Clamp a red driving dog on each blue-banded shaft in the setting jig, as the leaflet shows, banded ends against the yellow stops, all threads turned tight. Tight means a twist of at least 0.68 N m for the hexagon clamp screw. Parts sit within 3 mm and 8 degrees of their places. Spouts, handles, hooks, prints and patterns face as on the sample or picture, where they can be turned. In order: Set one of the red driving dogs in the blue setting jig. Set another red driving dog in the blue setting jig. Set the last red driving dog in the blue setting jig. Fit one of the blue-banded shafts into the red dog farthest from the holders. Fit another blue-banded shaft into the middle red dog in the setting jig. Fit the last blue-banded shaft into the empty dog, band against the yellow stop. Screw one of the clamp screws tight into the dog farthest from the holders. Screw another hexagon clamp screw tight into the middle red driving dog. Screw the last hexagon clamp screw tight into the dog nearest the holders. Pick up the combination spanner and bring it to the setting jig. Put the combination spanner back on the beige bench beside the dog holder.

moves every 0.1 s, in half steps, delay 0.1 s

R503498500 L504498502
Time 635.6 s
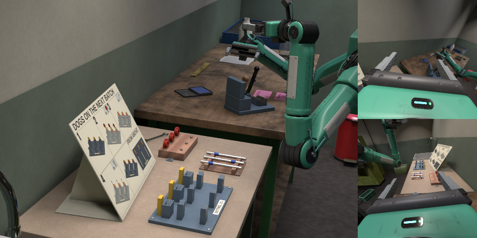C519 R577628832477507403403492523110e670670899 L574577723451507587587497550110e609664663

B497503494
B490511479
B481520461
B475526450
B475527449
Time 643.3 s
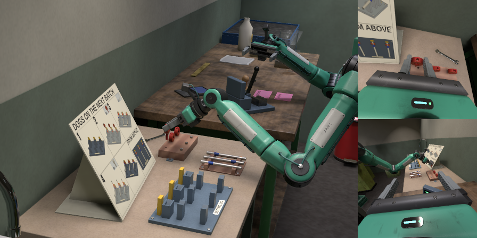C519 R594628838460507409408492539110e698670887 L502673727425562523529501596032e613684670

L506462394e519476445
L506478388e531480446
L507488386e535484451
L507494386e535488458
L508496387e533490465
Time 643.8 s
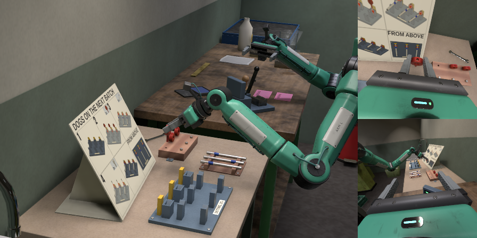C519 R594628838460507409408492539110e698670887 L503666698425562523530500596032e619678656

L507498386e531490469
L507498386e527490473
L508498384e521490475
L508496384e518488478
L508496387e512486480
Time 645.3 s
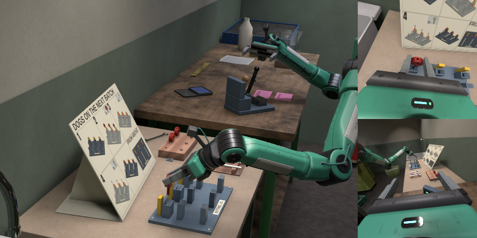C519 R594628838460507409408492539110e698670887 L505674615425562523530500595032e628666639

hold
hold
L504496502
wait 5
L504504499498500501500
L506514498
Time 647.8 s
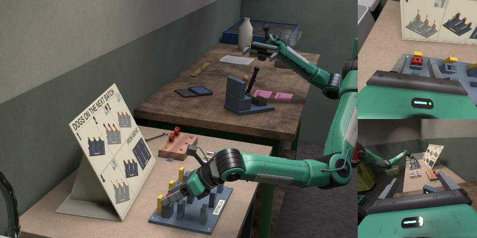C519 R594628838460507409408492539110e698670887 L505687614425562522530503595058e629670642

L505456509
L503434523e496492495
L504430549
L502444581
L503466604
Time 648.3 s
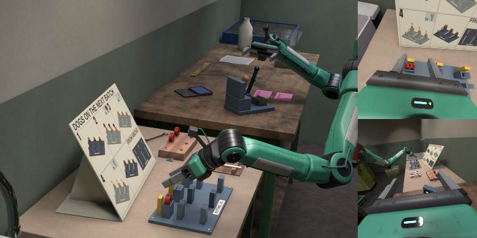C519 R594628838460507409408492539110e698670887 L505674621425562521529503596058e629669641

L505482613502500499500
L506492614e505526522
L506496614e500526526
L503498614
L503500614
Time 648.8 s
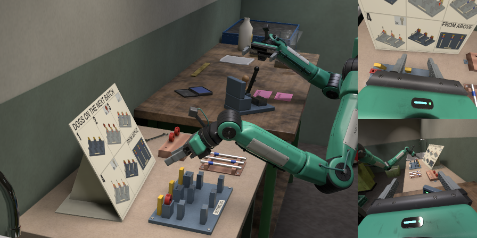C519 R594628838460507409408492539110e698670887 L506671651425563521529502596058e632675645

L506500614
L506500614
L503498614502502499500
L503500614e473516533
L505500613
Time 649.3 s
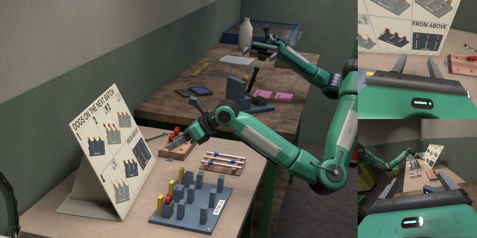C519 R594628838460507409408492539110e698670887 L507671681425563522529502596058e630679650

L506500614
L505498613
L505500613502500499500
L503500614
L503500614e460518562
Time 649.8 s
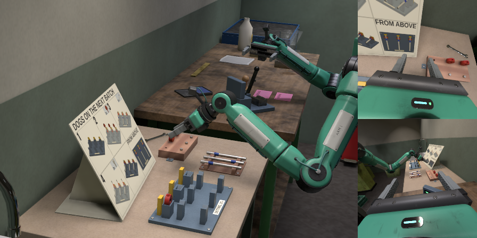C519 R594628838460507409408492539110e698670887 L508672711426563522529501596058e622683660

L505504613e464520569
L506508614e466520572
L505516607e474518569
L505528594502500499500e484520565
L505532569
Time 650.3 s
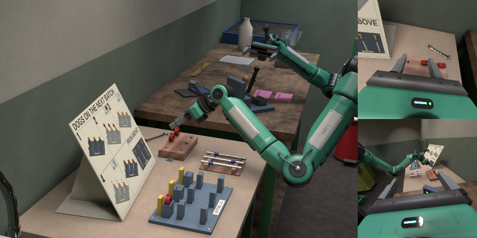C519 R594628838460507409408492539110e698670887 L509676741426563522529501596058e613688677

L503530539
L504520515
L503510503
hold
hold
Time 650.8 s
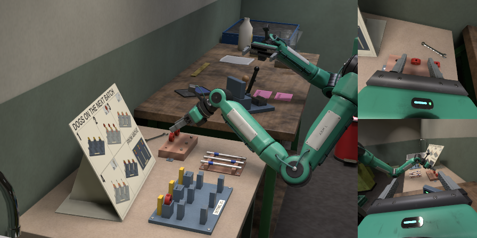C519 R594628838460507409408492539110e698670887 L509682748426563522529501596058e614691684

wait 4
L500502500
L496510501
L491524502
L490534503
L494534502501502502500e504500492
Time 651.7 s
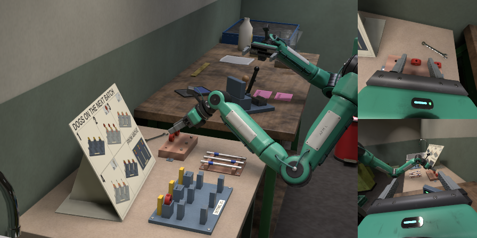C519 R594628838460507409408492539110e698670887 L508684749426563522529501596058e614691684

L498524501e500496484
L500512497500500500500e498496488
L503504500e497498500
Le497498503
hold
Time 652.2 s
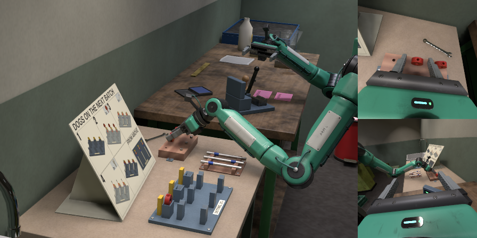C519 R594628838460507409408492539110e698670887 L507691749426563523530500595058e615691682

L502496499
L502496499500500500460
L502496499500500500460
L503498500501500502460
L503498500501500502490
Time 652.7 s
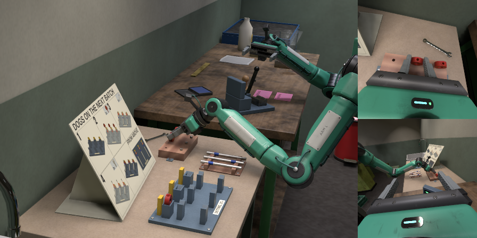C519 R594628838460507409408492539110e698670887 L507690749426563523530500595033e615691682

L503496500500500500490
L503486500500500500490
L502470499500500500500
L503442497
L502422490
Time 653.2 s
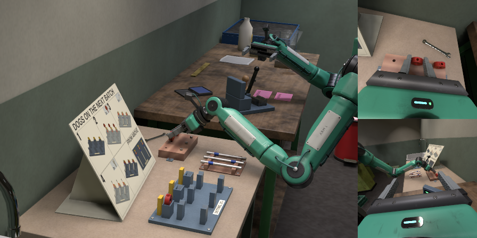C519 R594628838460507409408492539110e698670887 L507688749426563523530500595032e614690682

L504414468
L506420441
L508438416
L509458401e516478440
L510476396e528484440
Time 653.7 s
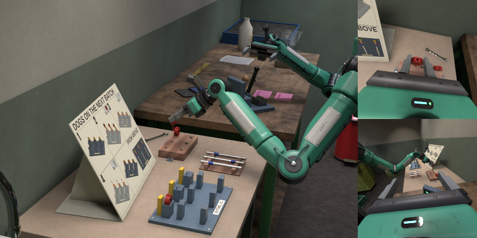C519 R594628838460507409408492539110e698670887 L507669737426563523530500595032e609683673

L510486393e535486442
L510492393e539488444
L510496393e542490450
L509498391e541492456
L509498391e539492463
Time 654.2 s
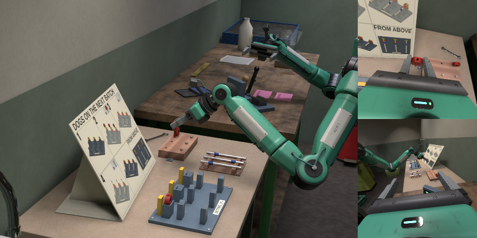C519 R594628838460507409408492539110e698670887 L509666709426563524530500595032e619679658

L510500393e536494468
L510498393e534494472
L512498392e529492476
L512498392e526492478
L510500393e522492479
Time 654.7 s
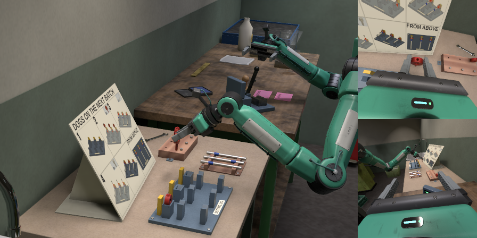C519 R594628838460507409408492539110e698670887 L510666680426563524530499595032e630678649

L509502391e516490482
L509506391e514490483
L510512396e513490487
L509522407497498500500e511494491
L509530423
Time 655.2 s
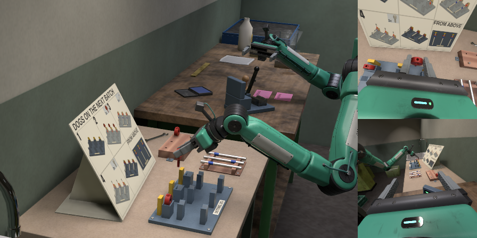C519 R594628838460507409408492539110e698670887 L512668651426563524530499595032e635676644

L507532452
L505526478500500500500
L503514495
hold
hold
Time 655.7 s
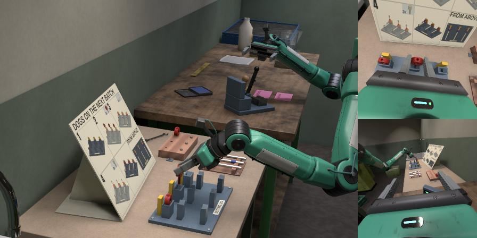C519 R594628838460507409408492539110e698670887 L513676640427564523530500595032e637676643

hold
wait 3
L504504502498500501500
L504514502497500503500
L504528502497500503500
L503534500
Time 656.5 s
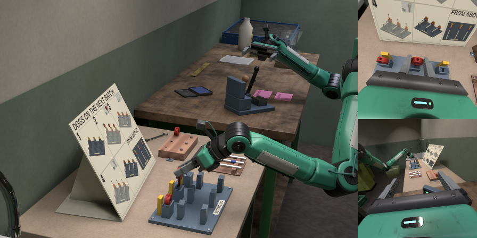C519 R594628838460507409408492539110e698670887 L513678640426564522530502595032e638677644

L503532500498500501500
L503526500
L503520500
L503514500
hold
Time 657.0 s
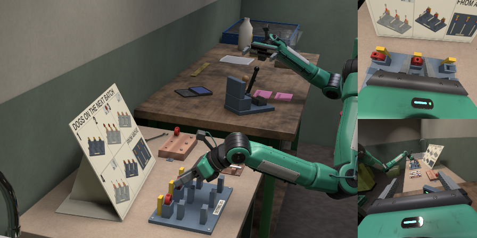C519 R594628838460507409408492539110e698670887 L513686640426563522530503595032e641680646

L503500500
hold
hold
L503496500500500500526
hold
hold
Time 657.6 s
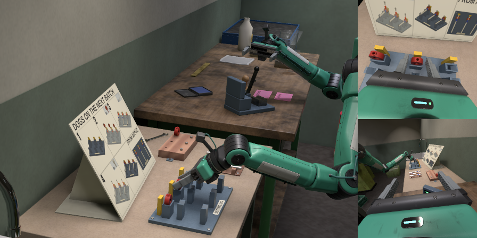C519 R594628838460507409408492539110e698670887 L513687640426563522530503595057e641680646

hold
L503490500
L503480500
L502460506
L503438516e484486493
L502432540e482490497
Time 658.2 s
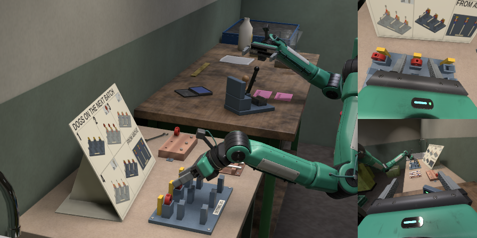C519 R594628838460507409408492539110e698670887 L513683640426563522530503595058e640679645

L503444573e484496503
L502462597e486504509
L501476605502500499500e485508513
L503488607e483510517
L503494607e483512520
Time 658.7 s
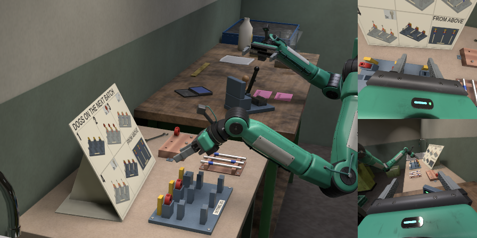C519 R594628838460507409408492539110e698670887 L513671659426564521530502596058e636679646

L501498608e479512522
L501500608e476512525
L503500607e472510529
L503500607
L504500608502500499500
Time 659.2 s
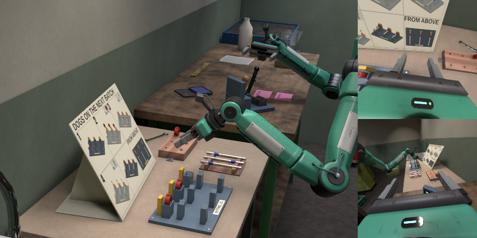C519 R594628838460507409408492539110e697670887 L513671688426564521529502596058e631682652

L504500608
L501498608
L501498608
L503498607e457516558
L503500607e461518566
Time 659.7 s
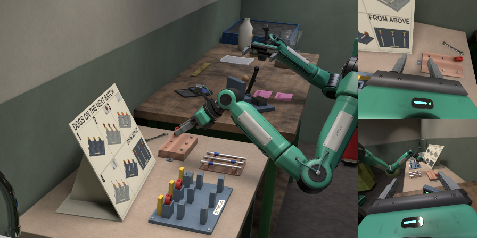C519 R594628838460507409408492539110e698670887 L513672716426564521529502596058e622684662

L503500607503500500500
L503502607
L503506607
L503510607502502499500
L502516600e457482533
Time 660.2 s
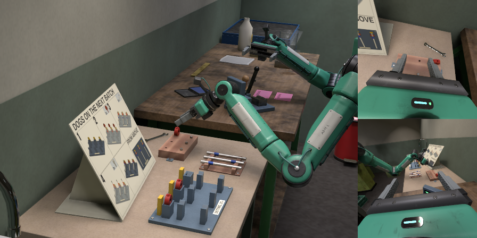C519 R594628838460507409408492539110e698670887 L514673745426564522529501596058e612688680

L502526587e448456491
L503530560e456452474
L503530532e474468478
L503520510e487482485
L503508500e495492494
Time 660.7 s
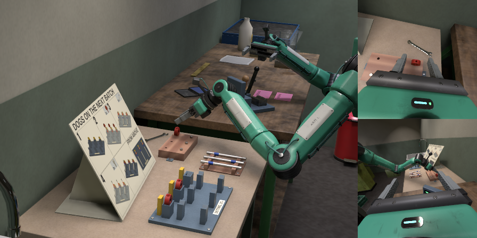C519 R594628838460507409408492539110e698670887 L514680764427564522529501596058e603681681

hold
hold
hold
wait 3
L498504501
L496512501e496496501
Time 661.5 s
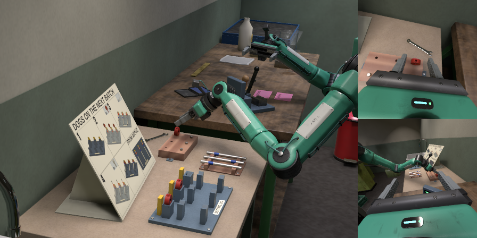C519 R594628838460507409408492539110e698670887 L514681764427564523530500595058e602680680

L494526502499500498500e492488494
L491534502e490484490
L493534504e490484490
L498526501e491486489
L502514499e495492494
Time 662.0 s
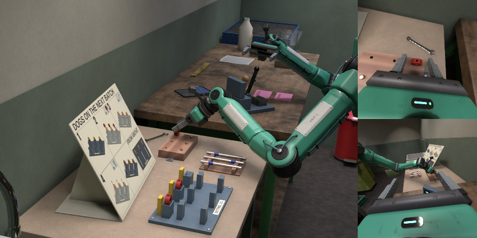C519 R594628838460507409408492539110e698670887 L512688765427565522530501596058e601677677

L503504500e497498500
L503498500e498500504
Le498500504
L503498500500498500460
L503498500500498500460
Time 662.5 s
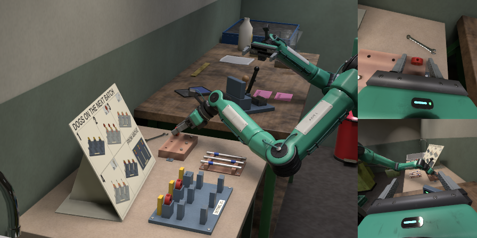C519 R594628838460507409408492539110e698670887 L512691765427565522530500596058e600676676

L503496500500500500460
L503496500500502500467
L502494499
L503484500
L503468500
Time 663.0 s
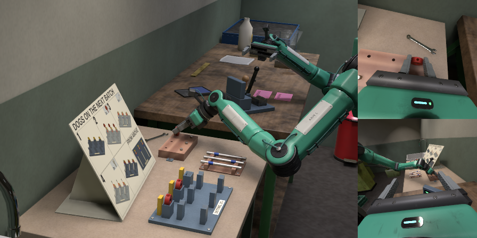C519 R594628838460507409408492539110e698670887 L512690765428565522530500595032e600676676

L503442497
L502420490
L505414465
L509420436
L513440412
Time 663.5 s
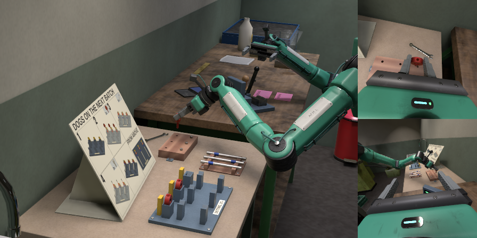C519 R594628838460507409408492539110e698670887 L512673760427565522530500596032e596670674

L512460399
L513478393
L513488390
L515494392
L516496394e565478434
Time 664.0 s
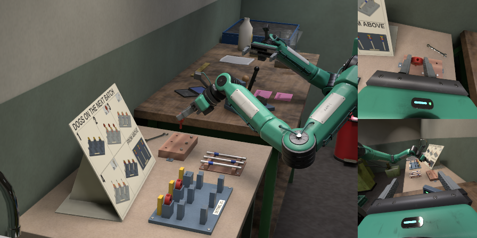C519 R594628838460507409408492539110e698670887 L514666732427565523530500596032e605656649

L515498392e573508453
L514502388e576518460
L514500388
L515500389
L514502388
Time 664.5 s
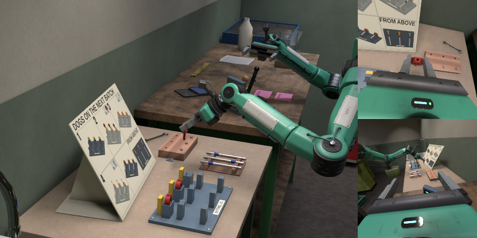C519 R594628838460507409408492539110e698670887 L517666704428565523530500595032e624655634

L514504388
L515508389
L515514392
L512524405e547514495
L510534421e539510497
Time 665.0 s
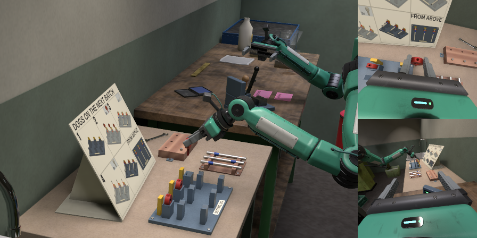C519 R594628838460507409408492539110e698670887 L520669675428565523530500595032e641662631

L508534450
L507526476
L505514493
hold
hold
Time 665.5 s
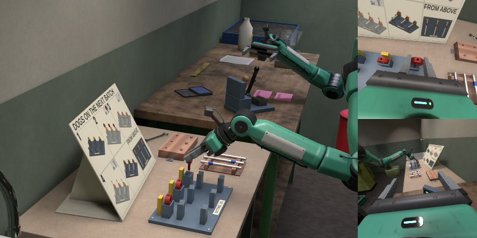C519 R594628838460507409408492539110e698670887 L521676665428565522529500596032e648664631

hold
hold
L501496502
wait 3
L503504500498498501500
L503514500497498503500
L503528500496500501500
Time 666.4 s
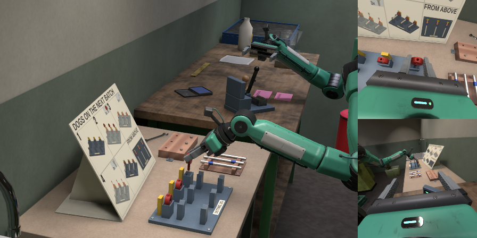C519 R594628838460507409408492539110e698670887 L520677665427565522529500596032e648665631

L503536500496500501500
L503534500
L504526499
L504518499
L503514500
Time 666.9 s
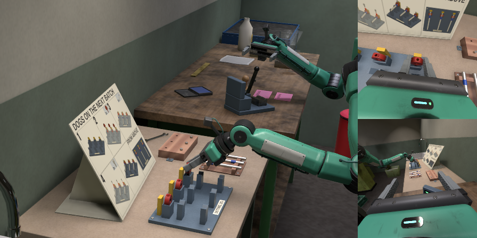C519 R594628838460507409408492539110e698670887 L520685665427565520529503596032e650667632

L503510500
hold
hold
hold
L503498500500500500526
hold
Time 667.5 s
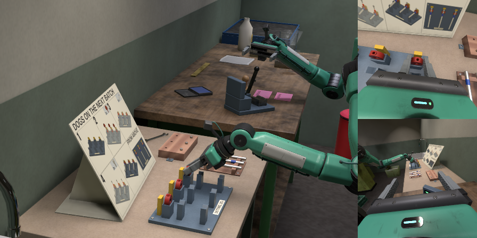C519 R594628838460507409408492539110e698670887 L521687665427565520529503596032e650668633

hold
hold
L503490500
L503480500
L504464505
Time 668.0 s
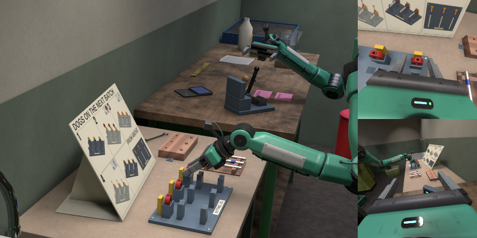C519 R594628838460507409408492539110e698670887 L521687665427565520529503596058e650668633

L509444511
L523438528500500500476
L542450554502500499500
L557468572e513504500
L563484580
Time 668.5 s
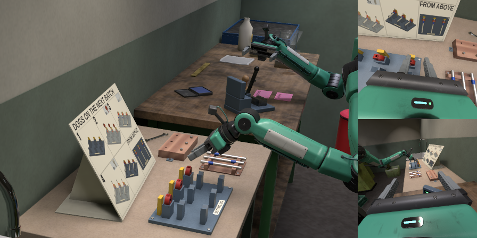C519 R594628838460507409408492539110e698670887 L525675671427566520529502596034e650666632

L563498580502502499500
L562506581
L561516580
L561526577502500499500e516522516
L552538566e518522516
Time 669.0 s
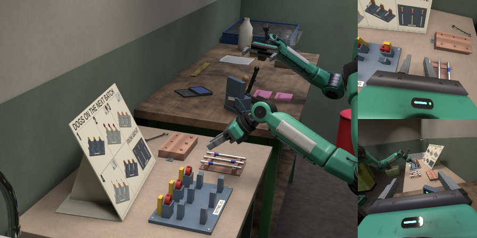C519 R594628838460507409408492539110e697670887 L541675692428566521529502596034e655671634

L539550551
L525550531502502499500
L514538514
L505522503
hold
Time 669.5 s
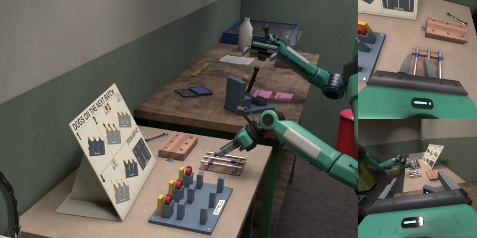C519 R594628838460507409408492539110e697670887 L550687703428566522529500596034e661677638

L502500499
hold
hold
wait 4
L506510501
L507522499498498501500
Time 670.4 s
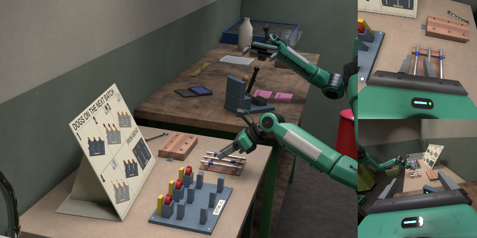C519 R594628838460507409408492539110e697670887 L550688703429566522530500596034e662677638

L507534499
L506536501
L503524500e504502502
L503508500e497496497
Le496498498
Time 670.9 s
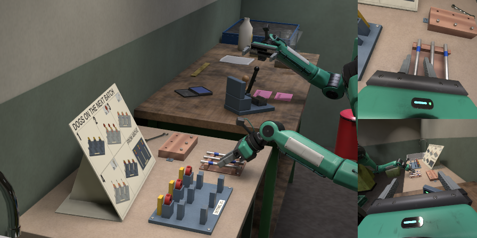C519 R594628838460507409408492539110e697670887 L551696703428566521529501596034e666680640

hold
L503498500500500500466
hold
hold
hold
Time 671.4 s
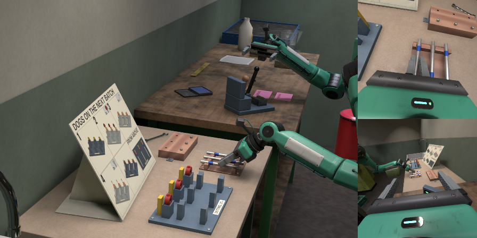C519 R594628838460507409408492539110e697670887 L551696703428566521529501596011e666679640

L502496499
L503486500
L502472499
L501446494
L499426486
L494420461
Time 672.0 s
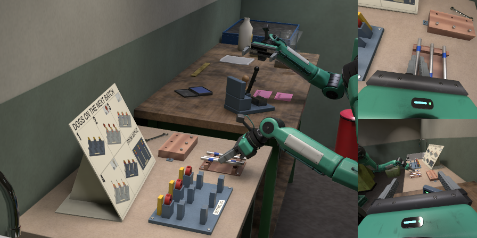C519 R594628838460507409408492539110e697670887 L551691702428566521529501596010e664678639

L488426435
L482442416
L479460406e511466475
L477478400
L478486398
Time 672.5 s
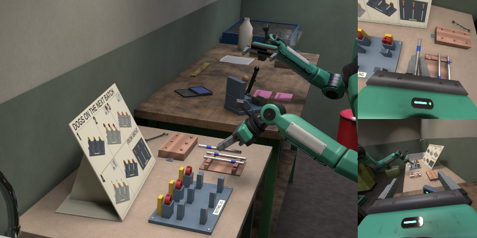C519 R594628838460507409408492539110e697670887 L546675685428567521529500596010e663669632

L480492397
L479496396
L479498396
L477496397
L477496397e490480488
